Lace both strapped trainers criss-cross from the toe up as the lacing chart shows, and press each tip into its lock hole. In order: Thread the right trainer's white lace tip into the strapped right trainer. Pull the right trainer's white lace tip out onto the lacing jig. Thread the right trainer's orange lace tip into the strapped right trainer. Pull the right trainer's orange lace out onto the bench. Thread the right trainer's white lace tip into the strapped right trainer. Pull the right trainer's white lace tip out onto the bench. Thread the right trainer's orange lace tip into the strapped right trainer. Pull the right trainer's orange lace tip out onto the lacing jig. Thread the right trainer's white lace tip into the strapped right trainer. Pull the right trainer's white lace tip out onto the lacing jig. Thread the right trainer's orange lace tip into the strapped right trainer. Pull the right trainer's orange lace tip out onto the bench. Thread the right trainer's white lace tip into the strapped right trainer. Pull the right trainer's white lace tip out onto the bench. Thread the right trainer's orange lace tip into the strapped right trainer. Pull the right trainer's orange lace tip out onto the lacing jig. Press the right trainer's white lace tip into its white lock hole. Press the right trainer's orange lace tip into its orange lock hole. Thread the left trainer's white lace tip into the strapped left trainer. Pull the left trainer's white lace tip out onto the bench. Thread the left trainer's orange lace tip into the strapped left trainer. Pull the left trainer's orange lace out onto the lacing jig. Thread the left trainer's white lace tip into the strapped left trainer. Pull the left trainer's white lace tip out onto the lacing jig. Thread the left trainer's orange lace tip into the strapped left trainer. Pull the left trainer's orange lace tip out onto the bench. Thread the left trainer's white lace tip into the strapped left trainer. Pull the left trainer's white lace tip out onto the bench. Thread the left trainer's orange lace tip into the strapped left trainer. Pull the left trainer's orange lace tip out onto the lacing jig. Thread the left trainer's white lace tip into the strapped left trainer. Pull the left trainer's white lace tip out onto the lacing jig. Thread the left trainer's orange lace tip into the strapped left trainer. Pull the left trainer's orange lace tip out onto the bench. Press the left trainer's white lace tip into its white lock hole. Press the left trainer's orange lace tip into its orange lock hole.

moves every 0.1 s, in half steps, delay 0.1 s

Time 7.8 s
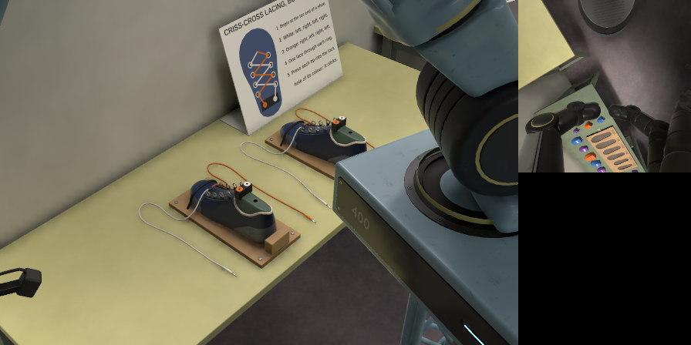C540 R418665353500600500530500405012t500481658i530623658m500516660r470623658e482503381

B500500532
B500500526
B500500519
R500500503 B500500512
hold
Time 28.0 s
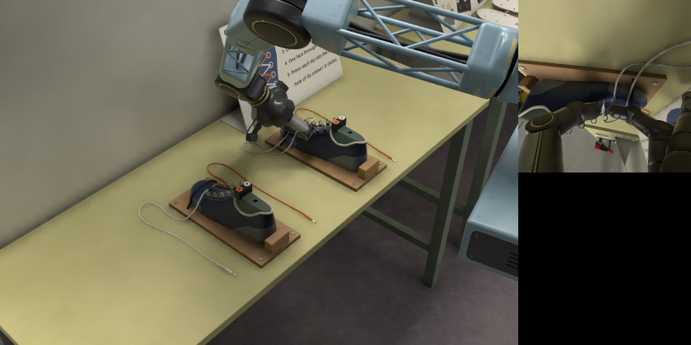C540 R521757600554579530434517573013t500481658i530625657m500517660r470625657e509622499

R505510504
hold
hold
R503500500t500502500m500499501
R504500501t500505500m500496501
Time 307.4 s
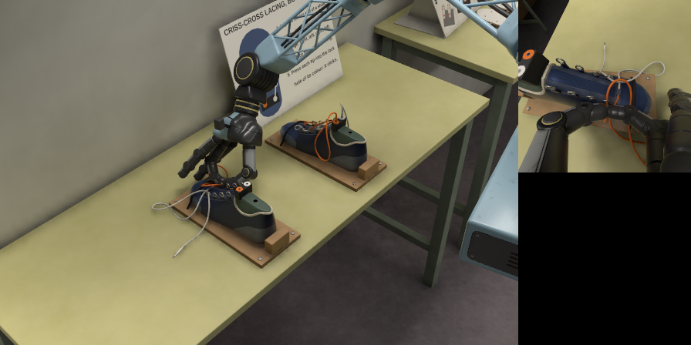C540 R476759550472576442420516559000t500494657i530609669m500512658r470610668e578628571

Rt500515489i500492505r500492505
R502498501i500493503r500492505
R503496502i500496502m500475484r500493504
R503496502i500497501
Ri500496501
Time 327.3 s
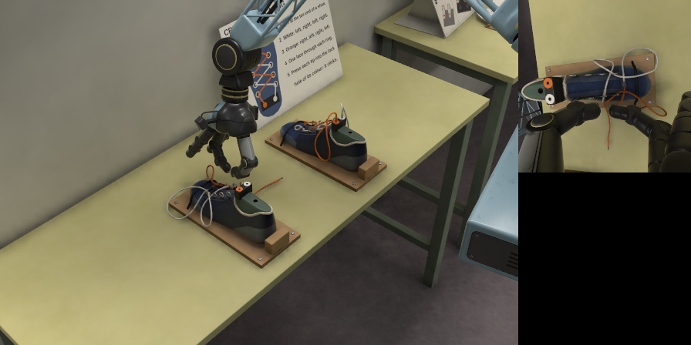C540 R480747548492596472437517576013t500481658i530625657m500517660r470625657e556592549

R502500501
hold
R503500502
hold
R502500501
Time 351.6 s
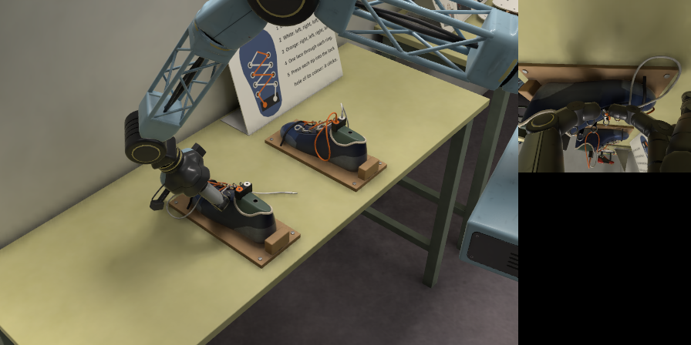C540 R469755535541586531432506573011t500482658i530624657m500516661r470624657e510606491

Rt500504500m500494500
Rt500504500m500499499
Rt500504500
Rt500504500
Rt500504500
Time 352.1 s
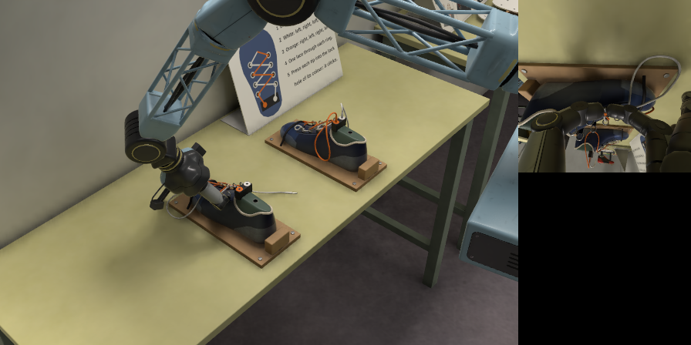C540 R469755535541586531432506573003t500487658i530624657m500513661r470624657e510606491

R500498497t500502498i500499501m500493497r500499501
R496498492t500508494i500495505m500483490r500495505
R492498487t500514490i500493506m500474483r500493506
R490498480t500514490i500493506m500473481r500493506
R486498479499498502500t500511492i500492506m500479485r500492506
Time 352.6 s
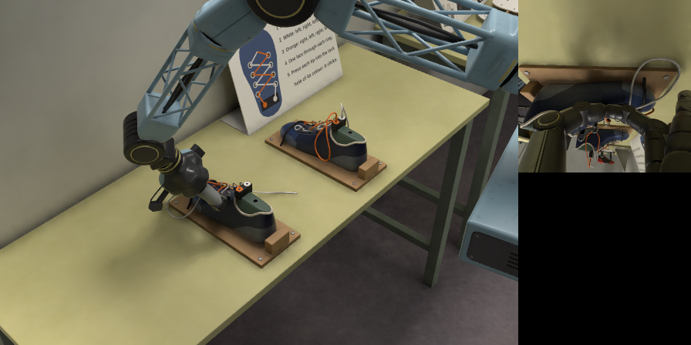C540 R468755534541586531432506573000t500491657i530619662m500509660r470619662e510606490

R481498476496498505500t500512491i500492506m500477483r500492506
R476500472490498513500t500513490i500492506m500475482r500492506
R476506472486498519500t500510493i500492505m500482488r500492505e515476526
R472510471485498524500t500508494i500492505m500485491r500492505e517474530
R464512465485498526500t500506495i500496502m500489493r500496502
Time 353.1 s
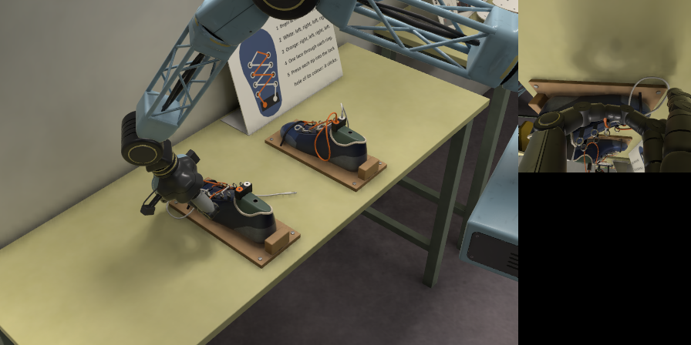C540 R463756527532592525430505572000t500491656i530608670m500507658r470608670e511604491

R456512459488500526500t500504497i500498501m500492496r500498501
R447514458491502526500t500502498i500500499m500496498r500500499
R442514457492504524500t500500499i500504498m500500499r500504498
R442514457494504525500i500507495m500501500r500507495
R444514455494502525500i500508495r500508495
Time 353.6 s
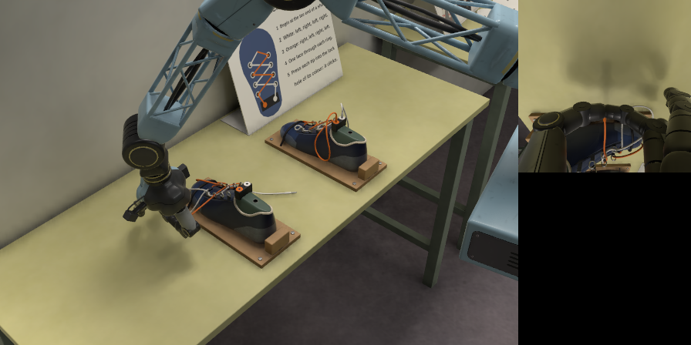C540 R449760516511598516431496572000t500490656i530607670m500507658r470607670e512601493

R446514455495502526500t500502500i500507495m500499501r500507495
R453516462495504524500
R463518472496504522500
R488520493
R513522512498500509500t500503498i500502499m500498499r500502499
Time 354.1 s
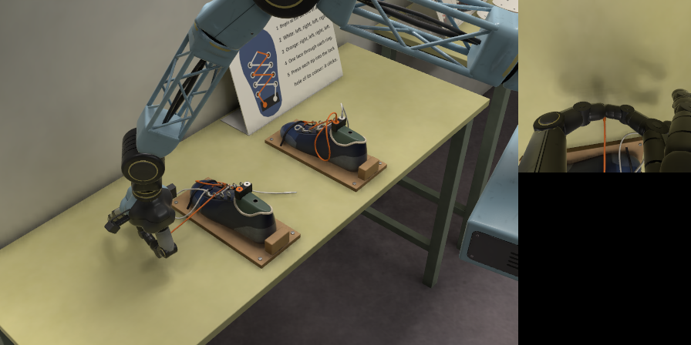C540 R437764507492599512435486574000t500491657i530615665m500507659r470615665e510602489

R528524526
R533524530
R524526521
R515524514i500501499r500501499
R508516506
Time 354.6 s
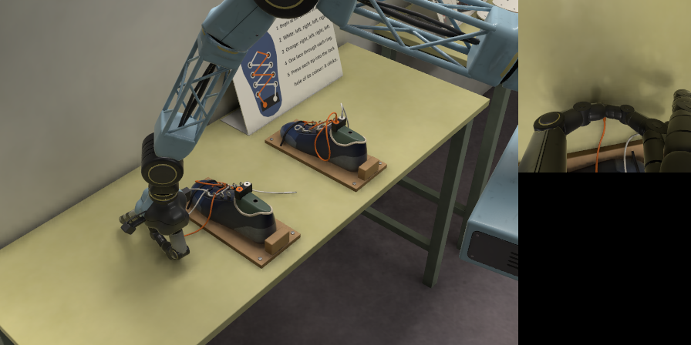C540 R443771512490599512435485574000t500491657i530617664m500507659r470617664e511604493

Ri500500499r500500499
Ri500498501m500498500r500498501
Ri500496503r500496503
hold
hold
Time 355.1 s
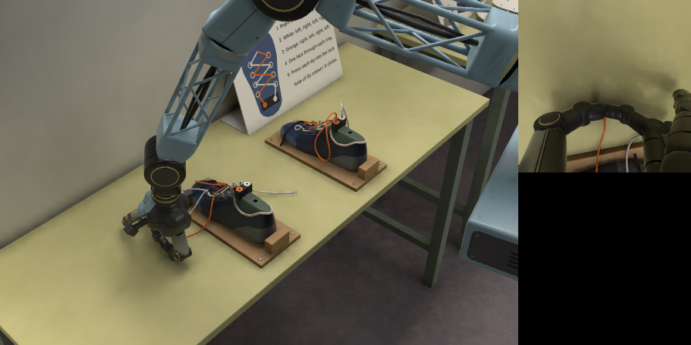C540 R443772513490599512435484574000t500491657i530615665m500507660r470615665e510605493

hold
R498500499
hold
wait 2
Rt500502499m500499500
Rt500499500m500499500
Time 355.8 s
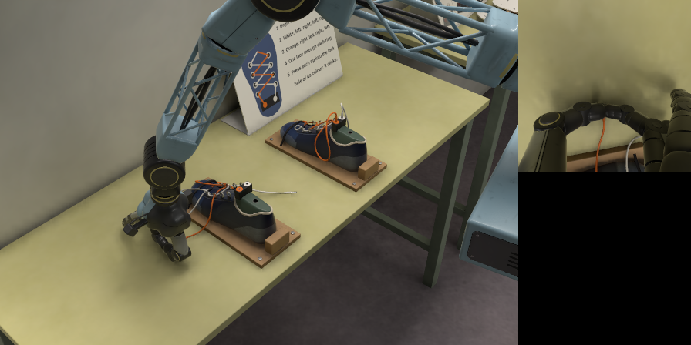C540 R443772512490599512435484574000t500491657i530613666m500507660r470613666e510606493

Rm500501500
hold
Rt500498500m500502500
Rt500498500m500502500
Rt500494500i500501499m500506500r500501499
Rt500490501i500506496m500508500r500506496
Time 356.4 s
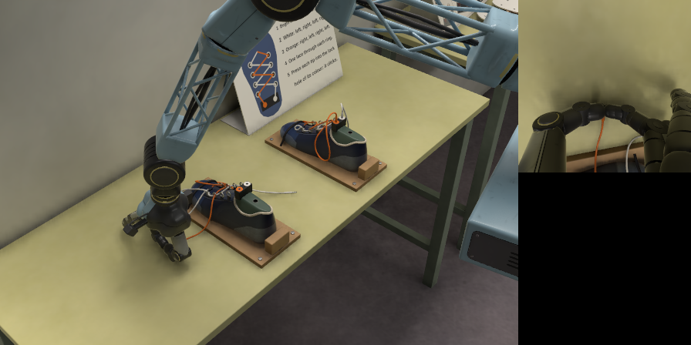C540 R443772512490599512435484574000t500489657i530613666m500509660r470613666e510606493

Rt500489501i500508494r500508494
Rt500490501i500508493r500508493
Rt500492501i500505495r500505495
hold
Rt500496502i500503498r500503498
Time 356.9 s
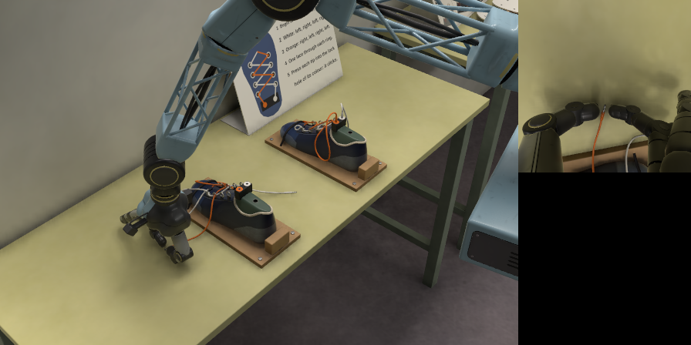C540 R443772512490599512435485574014t500479656i530621660m500517660r470621660e510605493

hold
R504488501t500499503
R508466503500502500500
R511440508498504499500t500502501e522450511
R516420512498506499500t500504499e530436517
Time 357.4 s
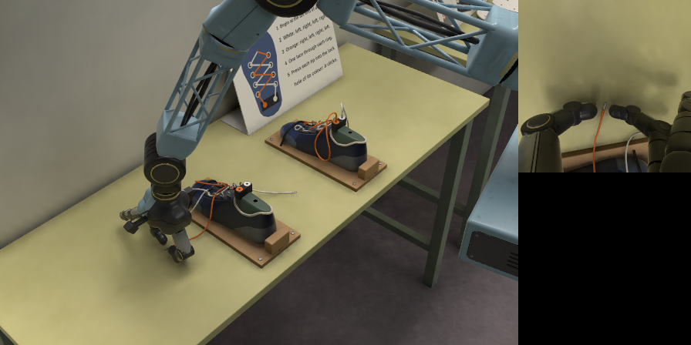C540 R444769513490599512435485575017t500476659i530625657m500517660r470625657e511603493

R522410517498508496500t500504499e537426518
R527402518498512496500e544420518
R532402521497512498500e548420519
R538406526495512496500
R546422532495514496500t500501500
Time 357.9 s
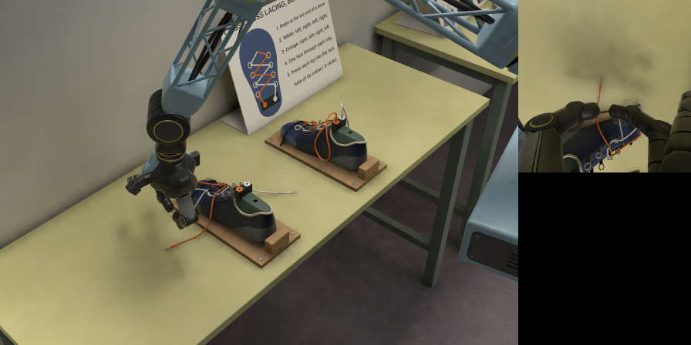C540 R450746517492599511441486580013t500480658i530624657m500517660r470624657e521583497

R558444539495514496500
R571466546496516495500
R582482554496518495500
R587494558497518498500
R593498560497518498500
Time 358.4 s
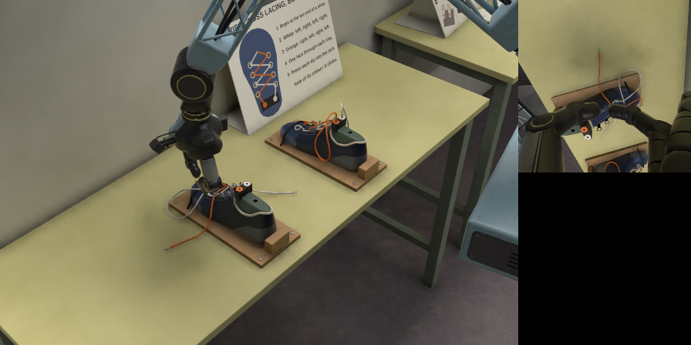C540 R466733527496600509453490588013t500481658i530624657m500517660r470624657e533569503

R593498560497518498500
R593500560495518496500
R590502560494518498500e549486554
R590504560496520499500e549490554
R585514554497518498500e541498548
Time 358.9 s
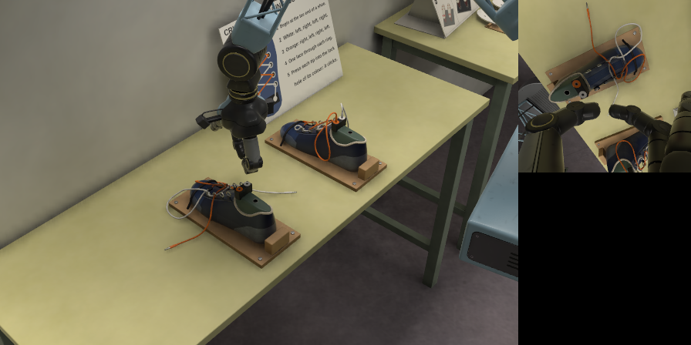C540 R490733542498600506467494594013t500481658i530624657m500517660r470624657e545564514

R575530546497516498500
R564550541497516498500
R554570535498514499500
R543584530498512499500
R536592522498512499500
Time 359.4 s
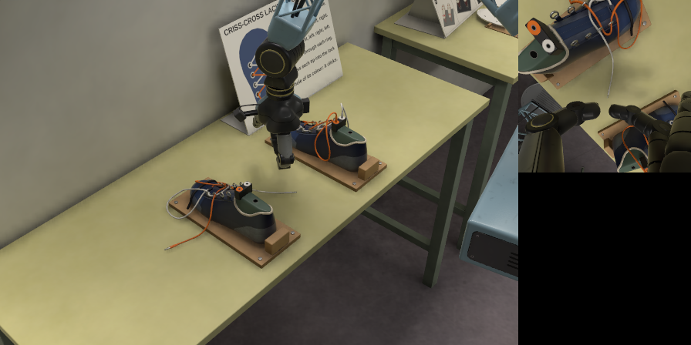C540 R509742555500600503482497598013t500481658i530624657m500517660r470624657e551569527

R530588520500510500500
R524580515499508502500
R516556509
R509528504502502501500
hold
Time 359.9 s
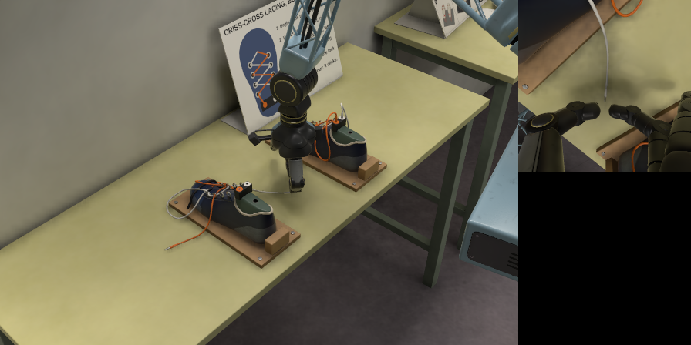C540 R516764559500600501490499599013t500481658i530624657m500517660r470624657e547585537

hold
hold
R484516501500504500500
R471530498500506500500
R471534498
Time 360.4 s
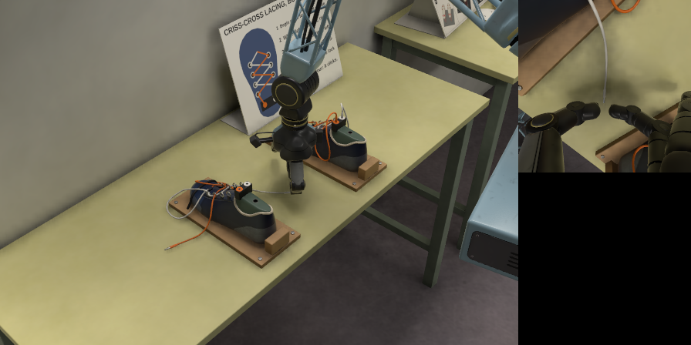C540 R515765559500600502491498600013t500481658i530624657m500517660r470624657e545587536

R480530500500504500500
R492522501
R497520500
R497512500
R500506500
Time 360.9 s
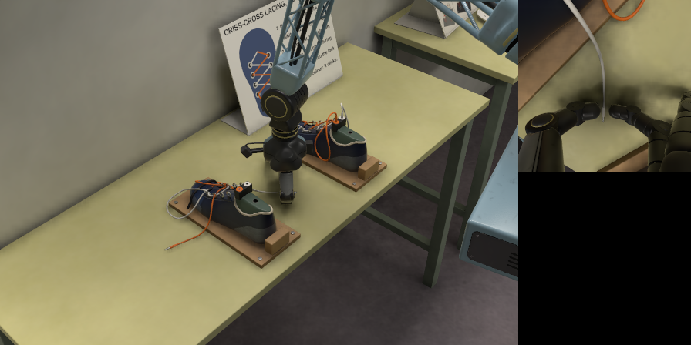C540 R511773559500600501494499600012t500481657i530624657m500517660r470624657e541594536

hold
Rm500500501
Rt500500501m500499501
Rt500504501m500496501
hold
Rm500495501
Rt500503501m500495501
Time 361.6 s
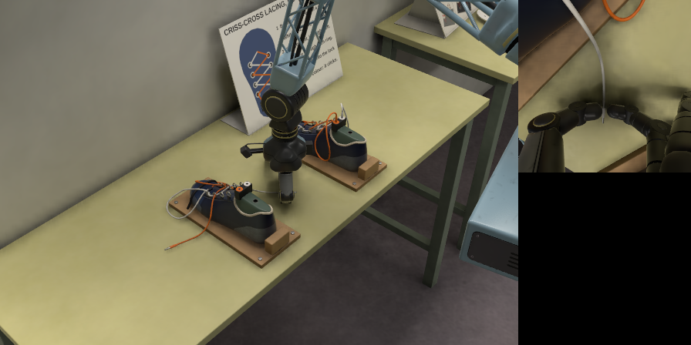C540 R511773559500600502494498600005t500485657i530624657m500513660r470625657e541594536

Rt500503501
Rt500503501m500495501
Rt500503500m500497500
Rt500499500m500499500
Rt500502498i500499501m500495497r500499501
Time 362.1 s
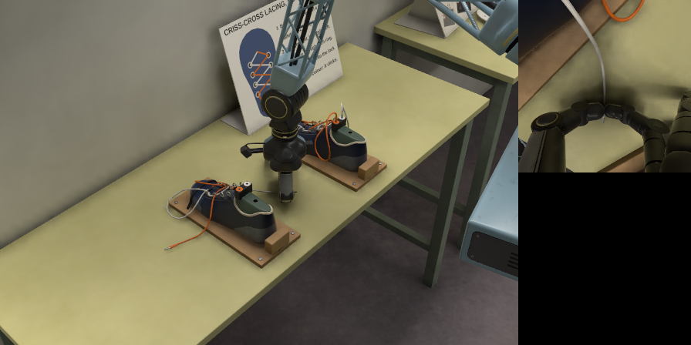C540 R511772559500600502494498600000t500488658i530624657m500509660r470625657e541594536

Ri500498502r500497502
Rt500503499i500496503m500494497r500496503
Rt500504499i500496503m500493497r500495504
Ri500497503r500493506
R500502500t500505498i500494504m500492496r500493506
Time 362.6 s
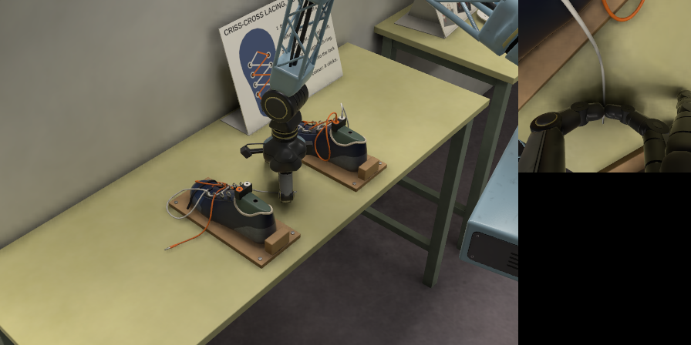C540 R511773560500600502494498600000t500487657i530620661m500508659r470624657e540594536

R500488507500502500500
R498470519500504500500i500495504m500491495r500492506
R498452533502508501500t500506497i500496503m500490494r500492506
R497442548503512502500i500495503m500489494r500493505
R497440558503514502500t500507496i500493504m500488493r500492505
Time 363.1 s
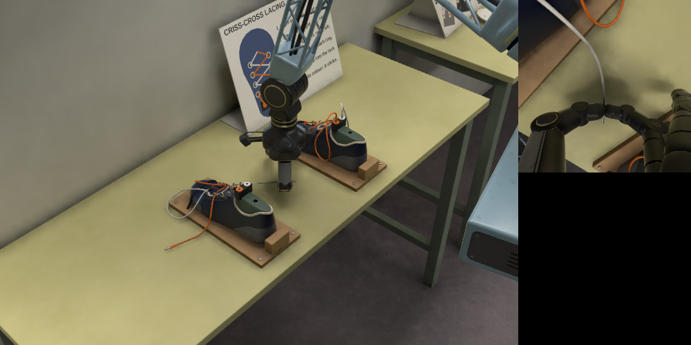C540 R510766565500600504498496600000t500488657i530613666m500508660r470615665e542590535

R495438564503514502500i500492505r500492505e534464511
R496438565504516501500t500508496i500492505r500492505e532466507
R495436566504516501500i500492505m500487493r500492505e524468501
R495438566504516501500t500509495i500492504m500486491r500492505e521470496
R495438564504516501500t500508495i500493504m500487492r500492504e516472495
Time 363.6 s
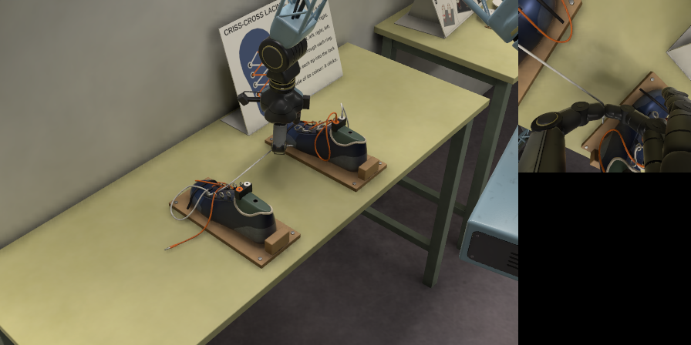C540 R509749581499600508512493599000t500488658i530602673m500508660r470603672e550580536

R489444554507522500500i500494503r500494503e504476485
R482450541510528500500t500509495m500486491
R470468510511538498500t500511494m500483489r500497501
R461480486513548500500t500512493m500481488
R452492467514554498500i500501499m500481487r500500499e419510414
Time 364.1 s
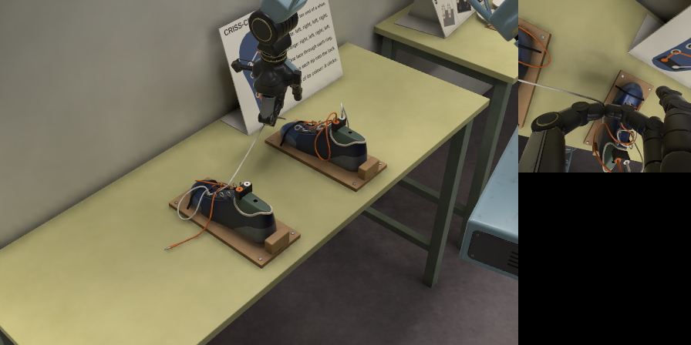C540 R504737591501599514538486592000t500488658i530595676m500508660r470595676e549575531

R452500457514556495500t500513492i500502499m500480486r500503499e421520416
R453508452512556494500i500504498m500479486r500504498
R453510450512556494500t500514491i500504498m500478485r500504499
R449512444512562491500m500477484r500502499
R444512441513568490500
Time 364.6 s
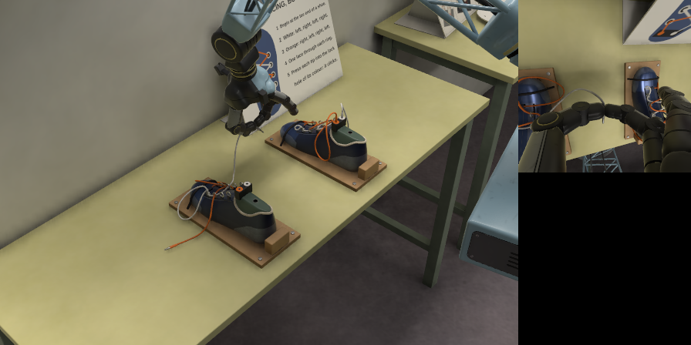C540 R492738579514597521577476559000t500488658i530599674m500508661r470599674e529580509

R444516438511576488500t500515490m500476483
R446518432509586484500e438586436
R460520427508588483500t500516490i500499501m500475482r500499501e447590450
R478524426505582484500e461580466
R497526430501568488500t500517489i500497501m500473481r500497501e476558479
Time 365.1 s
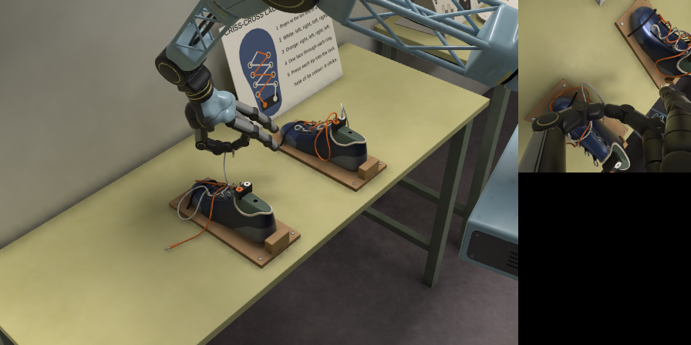C540 R480742562538592510593463491000t500489658i530600674m500508661r470599674e511599490

R513526440499550492500t500517488i500497501m500472479r500497501e487534488
R518522459498530493500e495516496
R511512478t500518488i500498501r500499501e499506502
hold
Rt500517489i500498501m500474481r500498501
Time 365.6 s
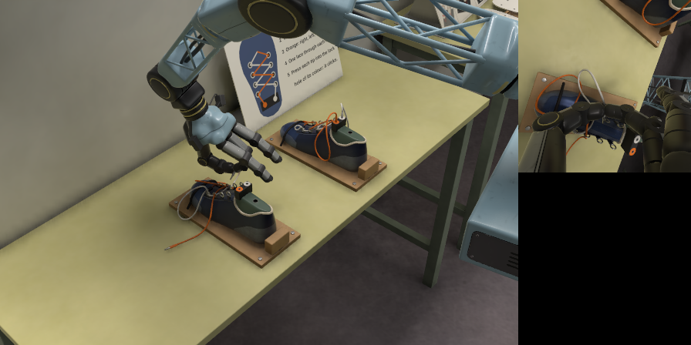C540 R482746550544590497583458463000t500489659i530596676m500508661r470596676e508608486

Rt500513491i500496502m500478485r500496502
Rt500510493i500494502m500483489r500495502
Rt500509494i500497501m500485490
Ri500500499r500499500
Ri500503499r500502499
R496500492
